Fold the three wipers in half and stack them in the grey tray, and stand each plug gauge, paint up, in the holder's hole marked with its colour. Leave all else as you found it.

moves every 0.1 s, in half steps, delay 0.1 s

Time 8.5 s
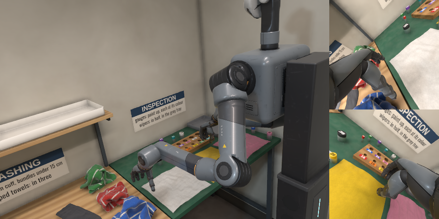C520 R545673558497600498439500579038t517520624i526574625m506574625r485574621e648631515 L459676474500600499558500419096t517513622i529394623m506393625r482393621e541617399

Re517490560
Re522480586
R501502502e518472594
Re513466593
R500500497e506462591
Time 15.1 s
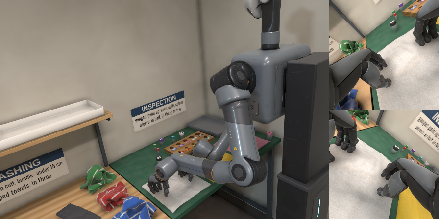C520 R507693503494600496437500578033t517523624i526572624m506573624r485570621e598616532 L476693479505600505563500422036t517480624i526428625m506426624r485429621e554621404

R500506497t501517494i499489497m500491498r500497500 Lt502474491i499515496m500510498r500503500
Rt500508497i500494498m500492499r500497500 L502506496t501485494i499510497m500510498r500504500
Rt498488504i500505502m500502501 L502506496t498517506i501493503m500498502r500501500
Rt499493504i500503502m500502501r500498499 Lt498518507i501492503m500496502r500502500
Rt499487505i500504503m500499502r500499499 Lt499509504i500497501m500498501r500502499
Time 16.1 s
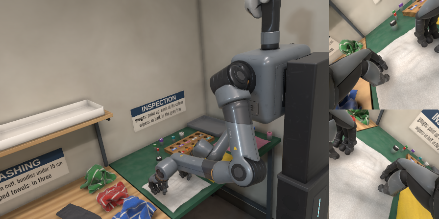C520 R507693504494600496437499578019t517530623i525564625m506567624r486566621e598616531 L476694479505600505563500422015t517466623i525436625m506434624r486437621e554621404

Rt500502500i500499500m500499500r500496500 L500506497t502486495i499508497m500505499
R502506496t501513496i499493498m500497499r500495500 L502506496t501490496i500506498m500505499r500502500
R500500500500500500500t503525491i499487496m500494498 L500500500500500500500t499513504i500496502m500497501r500499500
Rt504531486i499483493m500490496 Lt499506503i500498501m500499501r500502500
Rt503522490i499488495m500492497r500499500 Lt501497499i500503499m500501500
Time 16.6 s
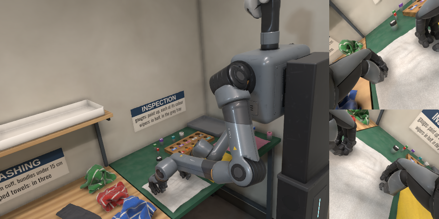C520 R507693504494600496437499578003t518541620i524557623m506564624r486560621e598616532 L475694479505600505563501422000t518454620i525442623m506438623r486439621e554621404

Rt502515493i499488496m500495499r500498500 Lt502485494i499508497m500504499
R500500500t503514493i499487495m500497500 Lr500502500
Rt500483506i500504502m500503503r500502500 Lt499513504i500496502m500500502r500499500
R500496497m500504503 L500496497m500499502r500497499
R502492496499500498500 L500490497499502498500r500496499
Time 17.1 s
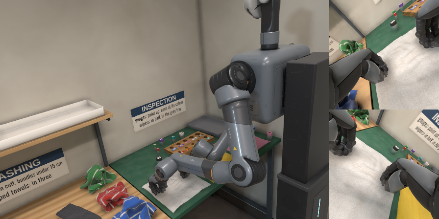C520 R507693504494600496437499578000t517548619i524557623m506557622r486559621e598616531 L475694479505600505563501422000t517454620i524443623m506440623r486441621e554621404

R500488497t500488502i501507501m500507501r499506500 L500486497t500512501i501492501m500494501r499492500
R500488500497500500500t500487500i501511500m500511500r499511500 L499486498499500498500t500513500i501488500m500489500r499489500
R500490500t500484500i501516500m500515500r499514500 L500490500t500517500i502484500m500485500r499486500
R501494502t500482500i502517500m500516500r499513501 L500494500t500518500i502483500m500484500r499485500
Rt500482500i502518500m500518500r499515501 L500496500t500519500i502482500m500482500r498482500
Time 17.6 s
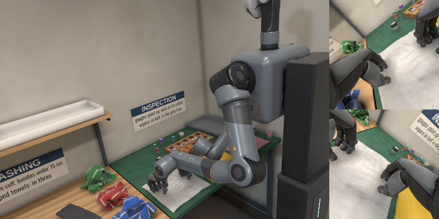C520 R507691503495600494437501578030t517524623i526570625m506570625r485571621e598616533 L475691479506600504563499422032t517477624i526429625m506429625r485429621e553620403

R500498500t500481500i502518500m500518500r498517501 L500498500t500519500i502482500m500481500r498483501
Rt500481500i502518500m500519500r498518500 Lt500518500i501484500m500481500r499484500
Rr499515499 Li501488500r499488500
hold
Rt500498500 Li500498500
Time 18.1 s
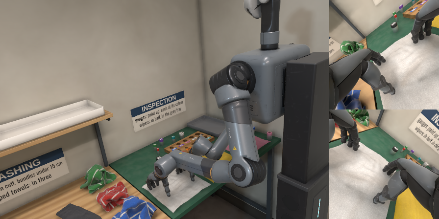C520 R507690503495600494437501578086t517496624i528598625m506598625r483596622e598616533 L475690479506600504563499422087t517505624i528402625m506401625r483404621e553620403

Rr500502500
hold
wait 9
R500502500 L500502500
R500504500 L500504500
R500506500 L500506500
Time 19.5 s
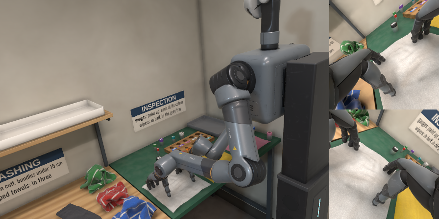C520 R507691503495600494437501578090t517493624i528599625m506600625r483600621e598616533 L475691479506600504563499422090t517506624i528400625m506400625r483401621e553620403

R500506500 L500506500
R501506502 L500506500
R501506502 L501506502
R500506500 L501506502
hold
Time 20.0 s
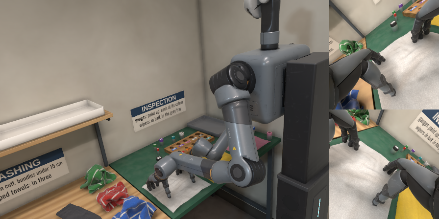C520 R507692503495600495437501578090t517493624i528599625m506600625r483600621e598616532 L475692479506600504563499422090t517506624i528400625m506400625r483401621e553621403

hold
hold
R500502500 L502502499
R500504500 L502504499
R500506500 L500506500
R500506500 L500506500
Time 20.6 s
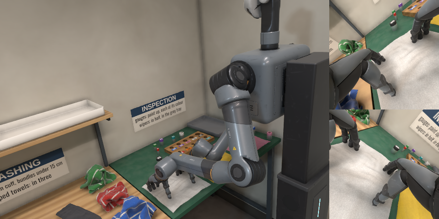C520 R507693503495600495437501578090t517494624i528599625m506600625r483600621e598616532 L476693479506600504563499422090t517506624i528400625m506400625r483401621e553621403

R502506499 L500508500
R500506500
hold
R500506500
R500508500
Rm500499501 L500508500m500501500
R500506500t500502500i500499500r500495500 Lt500499500r500504500
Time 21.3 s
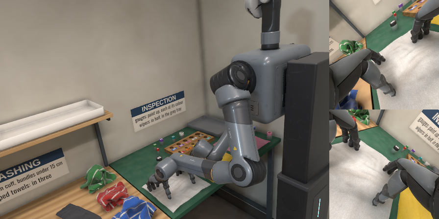C520 R507693503494600496437500578090t517494624i528599625m506600624r483600621e598616531 L475693479505600505563501422090t517506624i528400625m506400624r483401621e553621404

Rt500510502i500495501m500496501r501493500 Lt500492502i500504501m500503501r500505500
Rt500502500i500499500m500498500r500496500 Lt500481503i499510502m500506501
Rt500509501i500495501m500495500r500497500 Lt501473502i499514502m500509501
Rt500497498i500500499m500497500r500501500 Lt501463500i499518501m500512500r500501500
Rt500506501i500496501m500496501r500498500 L500508500t502464498i499515500m500512500
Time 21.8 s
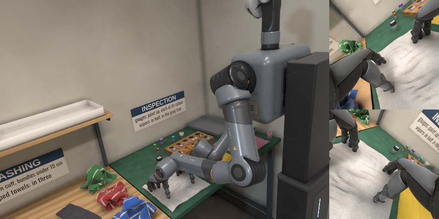C520 R507693503494600496437500578081t517501625i528595626m506600624r483594621e598616531 L476693479506600504563500422071t517495626i527412627m506403625r483405621e553621404

R500508500t500520501i499489501m500491501r500498500 L500508500t502470496i499511500m500510500r500502500
Rt501530499i499483501m500487500r500497500 L497506502t502480496i500504499r500504500
Rt501529497i499484500m500486500 Lt502480492i499511496m500514498r501509500
R500508503t502531495i499486499m500486500r500498500 Lt501487494i499518495m500521499r501513500
Rt503528491i499481495m500480499r501493500 Lt500495497i499512497m500517499r501509500
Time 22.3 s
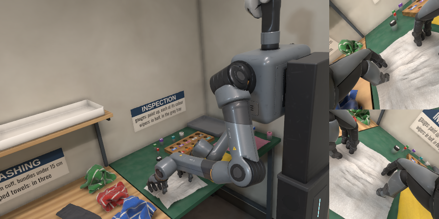C520 R506693503494600495437500578045t517524624i526579626m506592624r483592621e598616531 L475693479506600504563500422021t519462621i526429625m506419624r484412621e553621404

Ri499481495m500476498r501488500 Lt499516504i501492501m500501501r500499500
R506506498t500501499i499491498m500479499r501484500 Lt498536505i502474502m500483501r499491500
Rt498490504i500501501r502483500 Lt498538504i503472502m500480501r499490500
R503504498499502498500t498488505r501484500 Lt499533500i502482500m500479500
Rt499491503m500495501r501488500 Lt499525498m500483500
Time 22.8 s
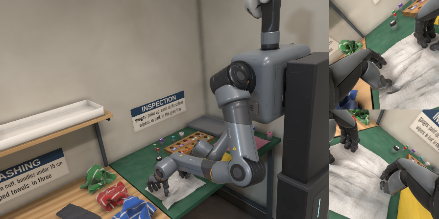C520 R507694503494600495437500578012t518539620i525563623m506570623r485572621e598616531 L475693479506600504563500422057t518487624i527412625m506415625r483409621e553621404

R502506499t499494502i500502501r501492500 Lt499519497m500489499
Lt500507499m500489500
Rt500497500 Lt500499500m500498500r500502500
Rt500498500r500498500 L498506501t500487502i500503500m500504501r501506500
Lt500479502i499508500m500508500
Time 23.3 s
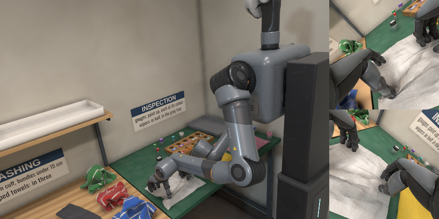C520 R506693503494600496437500578021t517530623i525566624m506569624r486562621e598616531 L476694479506600504563500422082t517506622i528408625m506406624r483409621e553621404

Rt500498501 Lt500474501i499511500m500509500
Lt501484500r500504500
R502506496 Lt501491500i500503500m500507501r500505500
Rt500497500i500503500m500500501r500503500 L500508500t501496500r500503500
Rt500488501i501512501m500509501r499514501 Lt500502500i501495500m500500501r500498500
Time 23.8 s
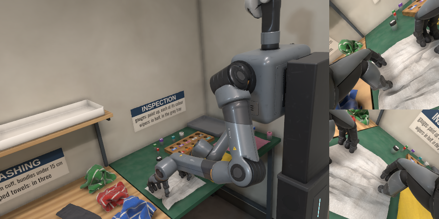C520 R506693503494600496437500578023t517528624i525566624m506569625r486561621e598616531 L475693479506600504563500422055t517488624i527419625m506414624r484417621e553621404

Rt500479501i502521501m500518501r498521501 L502506499t500507499i501492500m500496500r499493500
Rt500478500i502520500m500518500r498524499 Lt500508499i501492500r499493500
Rt500482499m500521500r498518499 Lt500509499m500495500
Rt500491499m500519500r499514498 L500506500t500504500m500495501
Rt500498500i500502500m500518500r499506499 Lm500495501
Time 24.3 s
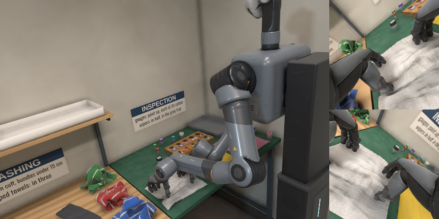C520 R507693502495600495437500578066t517504624i527589625m506583624r484588621e598616530 L476694479506600504563500422068t517496623i527410625m506413624r484410621e553621404

Rt500502500i500499500m500513500r500499500 Lt500498500m500497501
Rt500503500r500496500 L500508500i500502500m500498501r500502500
R498508504m500506501 Lt500495500m500501501r500505500
Rm500504501r500498500 Lt500491500i500505500m500503500r501507500
Ri500499500m500505502 Lt500490500i500505500m500504500r501506500
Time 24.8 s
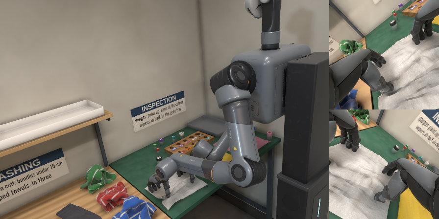C520 R507693503494600495438500578069t517505624i527588625m506593623r484589621e598616530 L476694479505600505563500422065t517494623i527412625m506413624r484413621e553621404

Rt500503500i500498500m500496501r500498500 Lt501486499i499508500m500506500r500505500
Rm500495501 Lt500489500i500505500r500504500
Rt500502500m500495501 Lt500493500m500507501r500504500
R501506502t500504500i500497500m500498501r500495500 Li500502500m500507501r500505500
Rt500511500i499493500m500496501 L502508499t500498500i500501500
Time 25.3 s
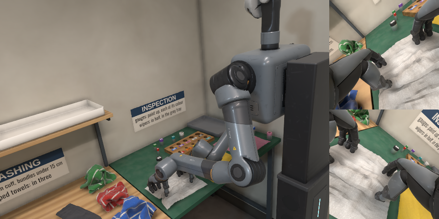C520 R506693503494600496438500578065t517507624i527586625m506590624r484587621e598616530 L475694479505600505563500422050t517484623i527419625m506415624r485421621e553621404

Rt501518499i499489500m500494500 Lm500507500r500504500
Rt500497500i500502500m500495501r500503500 Lt500501500
R500500500500500500500 L500500500500500500500
Rm500495501
Rm500495500 Li500501500m500504500r500501500
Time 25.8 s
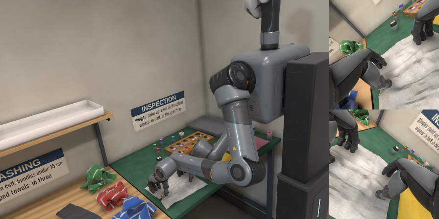C520 R506693503494600496437499578059t517511624i527584625m506587625r484586621e598616531 L475693479505600505563501422047t517484623i527420625m506421625r485425621e553621404

Lt500499500r500502500
Lm500502500
Li500501500
R500504500 L500504500m500502500r500501500
L500506500
L500508500r500501500
R499506498
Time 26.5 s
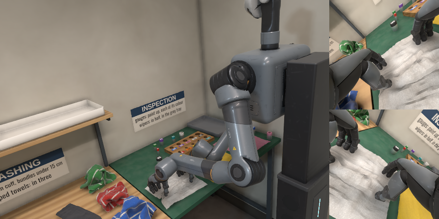C520 R506693503494600496437499578061t517508624i527585625m506585625r484586621e598616531 L475693479505600505563501422045t517484624i526421625m506423624r485428621e553621404

Rm500498500
Rm500499500
hold
Rt500501500i500498500m500497500r500498500 Lt500497500i500501500
Rt500505500i500495500m500495500r500495500 Lt501486498i499507499m500504499
L502506499t502473494i499515497m500508498
R499506498i500495500m500499500r500495500 Lt504460487i498521495m500513497r500501500
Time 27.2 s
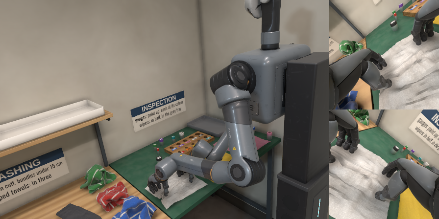C520 R506693503494600497437499578058t517510624i527582625m506585624r484583621e598616530 L475694479505600505563501422039t517480623i526425624m506424624r485428621e553621404

Rt500504500i500495500r500495500 Lt503468488i499518495m500513497r500504500
R502506499i500495500m500500501r500495500 L499506498t502480492i499513497m500513498r501507500
Rt500504500i500495500r500495500 Li499510497m500511498r501508500
Rt500504500i500495500m500500501r500495500 L500506497t501489496i499512497m500511498r501508500
Rt500504500i500495500r500495500 Lt501487494i499513496m500512497r501506500
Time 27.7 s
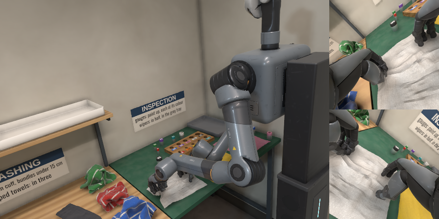C520 R506693503494600496437499578051t517513624i526575625m506586624r485576621e598616530 L475694480504600505563501422000t519451616i525441622m506436623r486435621e553621404

Rt500504500i500495500r500495500 Lt502486493i499513496m500513497r500505500
Rt500505500i500495500r500496500 L502510496t502485492i499514495m500513496r500505499
Rt500505500i500495500r500496500 Lt502484491i499515494m500514495
R498506501t500505500i500495500r500496500 L504510495t502483491i499515494m500514495r500503500
Rt500505500i500495500r500496500 L500504497i499516493r500503500
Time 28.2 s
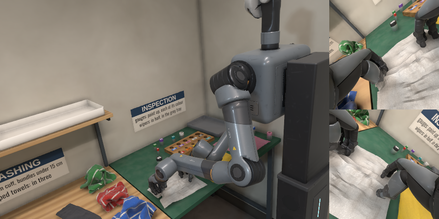C520 R506693503494600496437499578044t517516624i525567625m506586624r485569621e598616530 L475694480504600505563501422000t518448616i524443623m506445622r486442621e553621404

Rt500506499i500495500r500496500 Li499516493m500507498r500504500
R498500501500500500500t500506499i500495500r500496500 L498502501500500500500t503484491i499517493m500507497r500506498
Rt500506500i499495500r500496500 Lm500507497r500506497
Rt500504500i499494500r500496500 Lt504483491i499517493m500507497r500505498
Rt500504500i499494500r500496500 Li499517493m500507497
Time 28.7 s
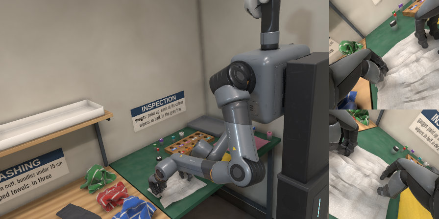C520 R506693503494600497438499578034t517523624i525560625m506585625r486563621e598616530 L475694480504600505562501422000t517448617i524443623m506447622r487448619e553621404

R499502498t500505500i499494500r500496500 Li499518492m500508497
Ri499494500r500496500 L499502498t504482490r500501500
Rt500493500i501511501m500487500r499514500 Lt503485492i499516493m500506497r500499500
R500498500t500486500i502523500m500491500r498520500 L499498498t501504501i500500499m500492501r499488503
R500496500t500481500i503528500m500497500r498525500 L499496498t499533507i502481502m500478503r497469503
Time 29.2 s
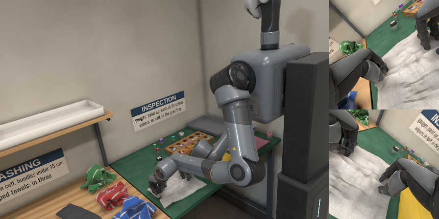C520 R506693503494600497438499578030t517524624i525559626m506581625r486566621e598616530 L475694480504600505562501422000t517448617i524443624m506447623r487449619e553621404

R500492500t500482500i502526499m500510500r499516501 L500490500t498542507i502474502m500467502r497465502
R500486500499500498500m500512500r499513500 L502484499499500498500t499542504i503473501m500471501
R503482500 L500480497t500531499i502482499m500482499r499487498
R504482502 L499478496t501516498
R508482504r500501500 L498478494t500506499
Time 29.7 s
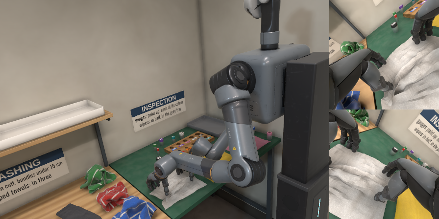C520 R506690503495600496437500578069t517504624i527589625m506589625r484590621e598616532 L475690479505600504563500422068t517496624i527412625m506411625r484412621e553620403

R512484506500500497500 L497482490t500499500i500499500r500499500
R515486506 L493486488498500501500t500497501
R518490507500500497500 L492490486497500502500
R516494508503500498500 L493494488497500502500
R512496506 L494496489
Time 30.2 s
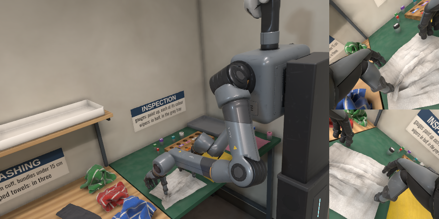C520 R510686505496600496437501578070t517503624i527590625m506589625r484590621e601616535 L473686476504600503563500422071t517497624i528410625m506410624r484410621e553619401

R509498506502500499500 L495496494498500501500
R507500502 L498498497
L499500498
R500500500
hold
hold
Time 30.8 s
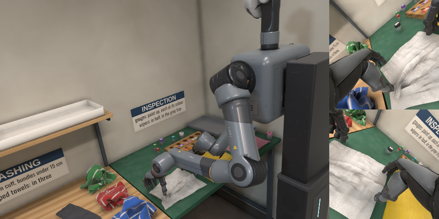C520 R512686506497600497437500578070t517503624i527590625m506589625r484590621e602617537 L472686475503600502563500422070t517497624i528410625m506410624r484410621e552618400

hold
Lt500503500i500497501m500509498r500504500
Lt500508500i501491501m500530486r502522494
Lt500513499i501488500m500540468r503544474
Lt500513498i501489498m500535457r503542456
Lm500518466r501526454
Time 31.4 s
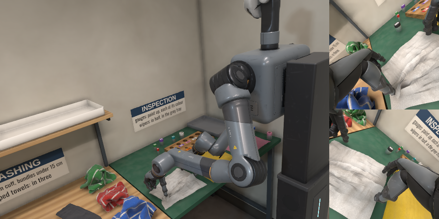C520 R512686506497600497437500578070t517503624i527590625m506589625r484590621e602616537 L472686475503600502563500422068t517507623i529399625m506446602r486444606e552618400

hold
Lm500501493
Lr500500496
hold
Rt500498500i500503500m500493498r500497500
Rt500492500i501509500m500473488r502478494
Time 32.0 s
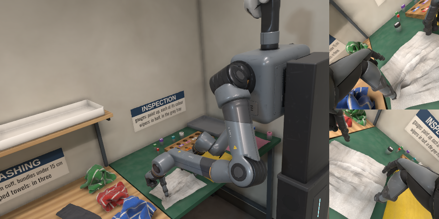C520 R512686505497600497437500578070t517503624i527590625m506589625r484590621e602616537 L472686475503600502563500422071t517513622i529395624m506456575r487460567e552618400

Rt500487499i501513499m500461469r503460477
Rt500487498i501512498m500464457r503456455
Ri501507499m500481464r501473454
Rm500494480r500490473
Rm500499492r500498491
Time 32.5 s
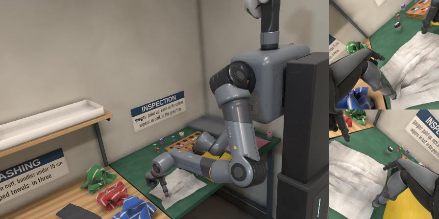C520 R512686505497600497437500578070t516489622i529604624m506545583r487541580e602616537 L472686475503600502563500422071t517513622i529395624m506456575r487460566e552618400

Rr500500495
hold
hold
hold
hold
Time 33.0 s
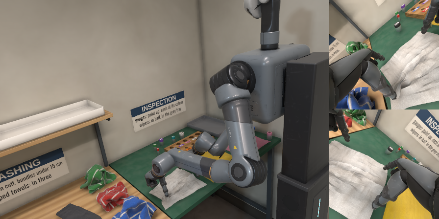C520 R512686505497600497437500578071t516488622i529605624m506544575r487540567e602616537 L472686475503600502563500422071t517513622i529395624m506456575r487460566e552618400

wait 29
R498500501502498499500t500511502i499491501 L498500501500498500500t500489502i499505502
R495500504t501517502i499486501 Lt500484501i499510501
R490500507500496500500t501517501i499486500 L498500504500496503500t500484501i499511501
R487500512500494500500t500512500i499488500 L496500505500494503500t500488500i499511500
R483500518502492499500t500511500i499487500e488488511 L498500507500492503500t500488500i499511500
R482500519502490499500i500492500e486486511 L495500506500490503500t500494500i499511500
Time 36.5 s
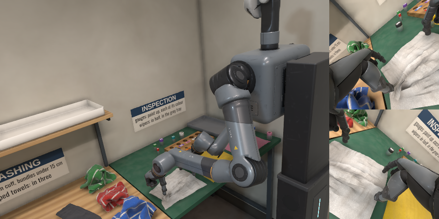C520 R510686507498600498435500576044t517506624i527589625m506544575r487540567e601616537 L472686475502600502565500424047t517495623i528407625m506456575r487460566e554619401

R479500518503490500500t501519498i499482498m500500498r500500498e489488508 L495500506500490503500t500495500i499510500
R477500520503490500500t500502500i500498500m500500501r500499500 L495502506500490503500t500495500i500503500
R479502518502490499500t500509499i499489499m500500499r500500499 L495502506500492503500t501482498i499513499m500500497r500500498
R479502518502492499500t499493501i500506501m500500501r500500501 L496502508500492503500t500499500i500502500m500500501r500500501e503506510
R477504520503492500500 L496504508498492501500t500492499i499512498m500500499r500500499e496504505
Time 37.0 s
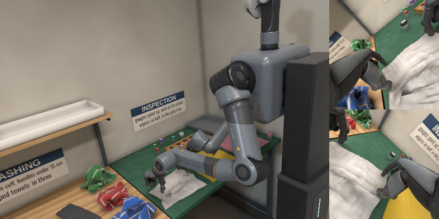C520 R504686512499600500428499570025t517518623i526574624m506544574r487540566e598613539 L470686477500600502571502430028t517483623i526421625m506456574r487460566e557622406

R479506518503492500500 L494508509498492501500t499508501i500496500m500500501r500500501e495504506
R485514516 L495514506
R490520510 L496520505m500500501
R495520504 L498520504
R498518501 L500518500i500499500
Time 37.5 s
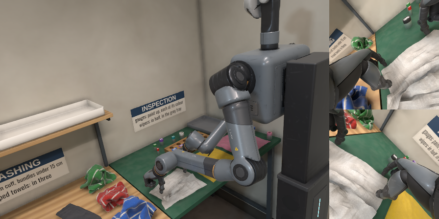C520 R499689517499600502425498566031t517514624i526579625m506544575r487540567e595611538 L469689479499600501575502434029t516485624i526422625m506456574r487460566e556623408

R498514501500500500500 L500512500
R500508500 L500508500
R500504500
hold
hold
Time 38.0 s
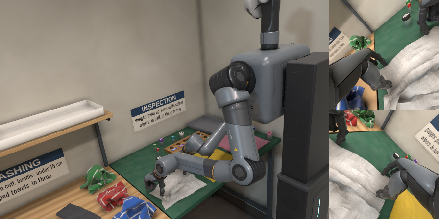C520 R499692517499600502425498566032t517514624i526579625m506544575r487540567e595612536 L469692479499600501575502434031t516486624i526421625m506456575r487460566e556624409

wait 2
R500502500 L500502500
L500504500
R502502499 L500504500
R502504499 L500504500
R500504500
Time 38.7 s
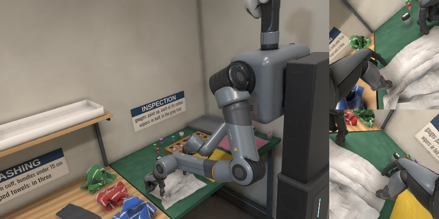C520 R499693517499600501425498566032t517514624i526579625m506544575r487540567e595612536 L469693479498600501575502434031t516486624i526421625m506456575r487460566e556624410

R500502500 L500504500
R500504500 L500504500
L500504500
Rt501500499 L500506500t501500500
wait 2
R500502500
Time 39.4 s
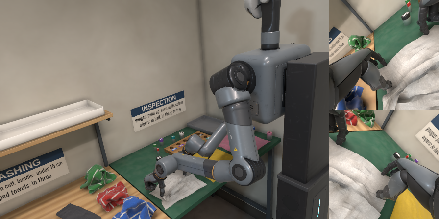C520 R499693517499600501425498566032t516513623i526579625m506544575r487540567e595612535 L469693479499600501575502434031t516486624i526421625m506456575r487460566e555624410

hold
L500504500501498502500
Rt501500501 Lt502500500
hold
hold
R498502501499500498500 L500504500500500497500
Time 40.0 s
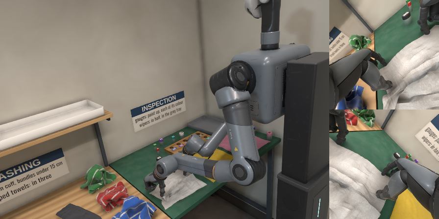C520 R499693517499600501425498566032t517514624i526579625m506544575r487540567e595612535 L469693479498600501575502434031t516487624i526421625m506456575r487460566e556624410

R498502501498500497500t501500500 L500504500499502496500
R498502501496500498500 L500504500499502496500
hold
hold
Rt499500500 Lt501501500
R500504500
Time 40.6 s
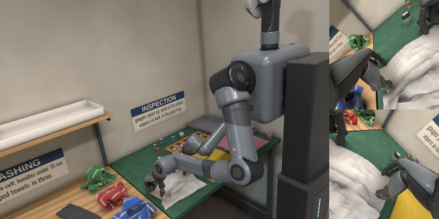C520 R499693517500600499425500566031t517514624i526579625m506544575r487540567e595612536 L469694479501600500574500433031t517486623i526421625m506456575r487460566e554624410

L501504502
Ri500501500
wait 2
R500502500t500505500i499495500 Lt501495500i500505500
Lt500495500
hold
Rt500504500i499495500 Li500505500
R502504499t500504500i499495500 Lt501495500i500505500
